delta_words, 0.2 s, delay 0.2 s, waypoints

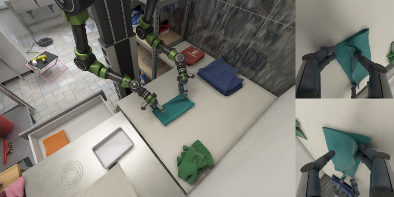R 65 810 462, 53 83 -21, -56 52 64, 50, tips 0 -33 145, 12 36 148, -12 32 147. L 240 810 607, 10 89 -44, 12 -45 -89, 40, tips 0 29 145, 12 -28 147, -12 -28 147. Base. Camera 1710, -2 82 57, 100 2 0

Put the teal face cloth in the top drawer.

R left 30 up 10 away 5 tipaway 8 cw 7 tipleft 8 close 2t500499500i500497499m500500500 L up 10 away 25 tipaway 17 cw 3 tipleft 2 open 1t500500500i500500500m500500500 B500500500
